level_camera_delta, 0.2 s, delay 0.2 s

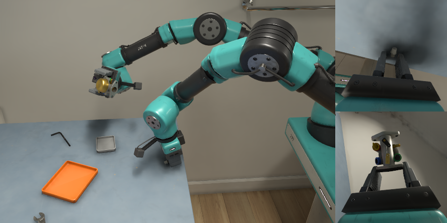R -213 574 987, -23 -48 -85, 31 -86 40, 54. L 24 796 881, 22 97 7, -29 0 96, 26. Camera 813, 0 57 82, 100 -1 0

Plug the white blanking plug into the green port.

R500500500500500500490 L500500500500500500474
